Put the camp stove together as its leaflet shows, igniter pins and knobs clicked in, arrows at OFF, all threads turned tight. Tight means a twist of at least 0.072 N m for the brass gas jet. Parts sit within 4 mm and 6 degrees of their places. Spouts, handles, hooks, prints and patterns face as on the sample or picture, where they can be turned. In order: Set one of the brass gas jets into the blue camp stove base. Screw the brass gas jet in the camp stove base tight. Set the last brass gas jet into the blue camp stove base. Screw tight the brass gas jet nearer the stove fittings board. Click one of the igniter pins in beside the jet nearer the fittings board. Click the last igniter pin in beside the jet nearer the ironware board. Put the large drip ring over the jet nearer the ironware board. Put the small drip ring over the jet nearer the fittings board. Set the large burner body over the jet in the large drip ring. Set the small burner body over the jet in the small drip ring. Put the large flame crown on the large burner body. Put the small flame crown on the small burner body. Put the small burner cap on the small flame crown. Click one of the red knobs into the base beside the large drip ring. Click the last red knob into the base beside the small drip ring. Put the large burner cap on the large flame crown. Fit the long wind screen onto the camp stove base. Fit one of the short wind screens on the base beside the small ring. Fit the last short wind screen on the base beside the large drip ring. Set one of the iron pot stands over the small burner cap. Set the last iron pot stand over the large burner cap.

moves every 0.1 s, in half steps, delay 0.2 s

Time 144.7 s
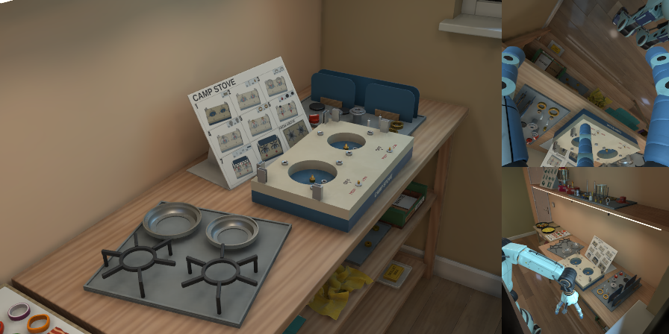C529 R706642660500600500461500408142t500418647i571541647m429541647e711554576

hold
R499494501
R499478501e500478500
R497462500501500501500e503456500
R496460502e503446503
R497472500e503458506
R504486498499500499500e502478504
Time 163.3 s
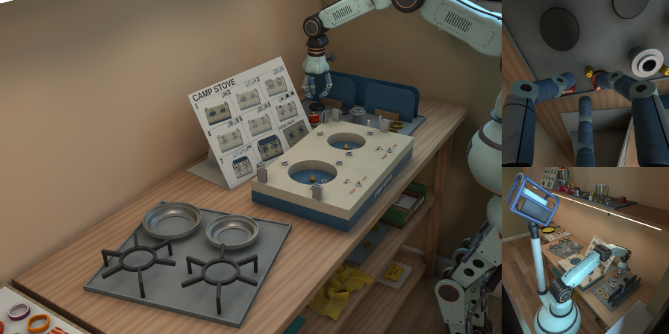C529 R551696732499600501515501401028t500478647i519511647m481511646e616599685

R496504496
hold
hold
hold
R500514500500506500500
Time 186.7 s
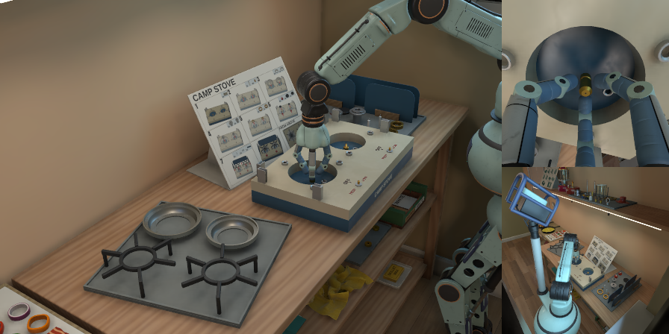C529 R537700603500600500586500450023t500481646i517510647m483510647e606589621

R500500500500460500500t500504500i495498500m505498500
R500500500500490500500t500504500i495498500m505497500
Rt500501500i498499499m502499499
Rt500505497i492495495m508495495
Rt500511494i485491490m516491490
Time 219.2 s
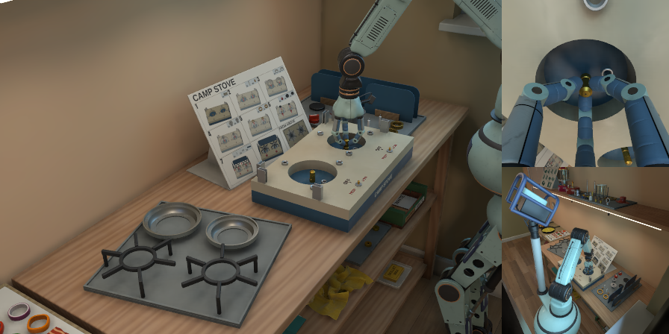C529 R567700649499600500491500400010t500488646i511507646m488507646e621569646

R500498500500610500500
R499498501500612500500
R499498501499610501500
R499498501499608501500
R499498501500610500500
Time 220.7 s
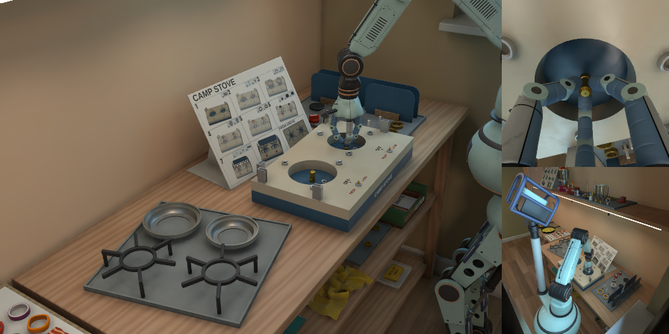C529 R567701649501600500497500600010t500487646i512506646m488506646e621569646

R501498501500610500500
R501498501500610500500
R500498500500610500500
R500498500500584500500t500507497i491496496m508495496
R501498501500542500500t500499500i500499500m501500500
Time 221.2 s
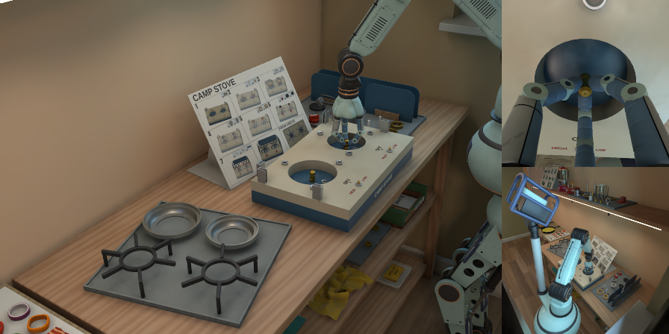C529 R567701649500600499590500543010t500487646i511506646m488506646e621569646

Rt500498500i502501500m498501500
R500498500t500496500i504502500m497502500
Rm497502499
hold
Rt500498500i502501500
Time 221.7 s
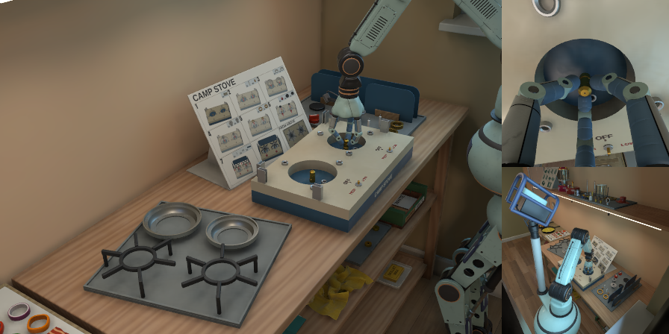C529 R567700649500600499599500515015t500484647i514507646m486507647e621569646

Ri501501500m499501501
Ri501501500
Rt500499500
Rm500501500
Ri500501500
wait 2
R500500500500476500500
R500500500500430500500
R500500500501400501500
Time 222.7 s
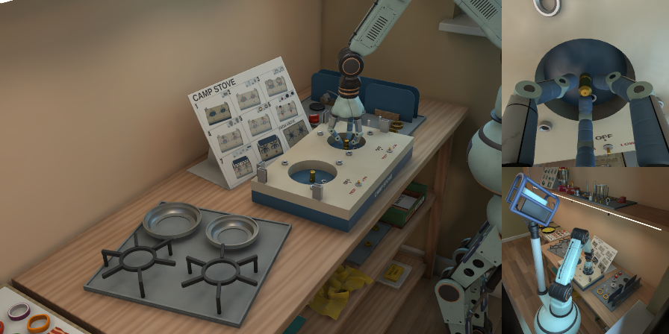C529 R567700649500600499599500515023t500480647i517510646m483510647e621569646

R500500500501390501500
R500500500500390500500
R500500500500390500500
R500500500500392500500
R500500500500390500500
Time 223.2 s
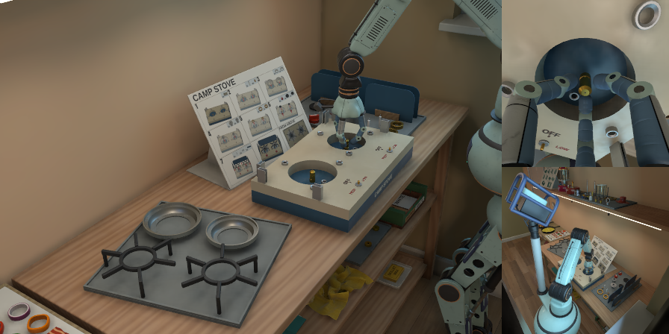C529 R567700649500600500543500590023t500480647i517510646m483510647e621569646

R500500500500390500500
R500500500500388500500
R500500500500390500500
R500500500500390500500
R500500500500390500500
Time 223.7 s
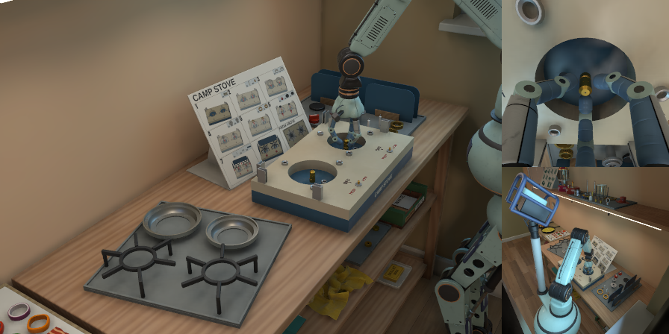C529 R567700649500600500443500582023t500480647i517510646m483510647e621569646

R500500500500392500500
R500500500500392500500
R500500500500390500500
R499500501500390500500
R499500501501390501500
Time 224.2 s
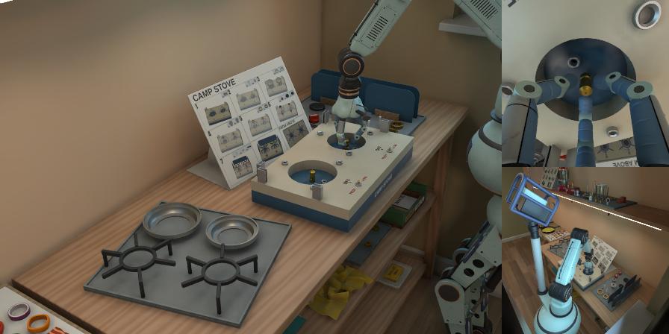C529 R567700649500600500400500492023t500480647i517510646m483510647e621569646

R500500500501390501500
R501500499500390500500
R500500500500390500500
R499500501500390500500
R500500500500390500500
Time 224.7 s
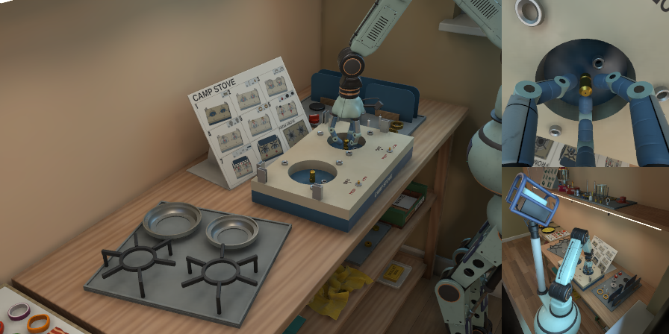C529 R567700649499600500457500410023t500480647i517510646m483510647e621569646

R500500500500388500500
R500500500500388500500
R500500500501390501500
R500500500501390501500t500505500i496498500m504497500
R500500500500392500500
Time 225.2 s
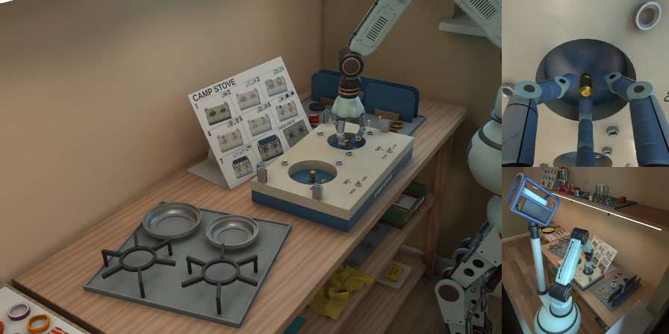C529 R567700649500600499557500418023t500480647i517510646m483510647e621569646

R500500500500414500500t500505500i496497500m505497500
R500500500500458500500t500505500i496497500m505497500
Rt500505500i496497500m501500500
Rt500503498i497498498m505498497
Rt500507495i491494494m511494493
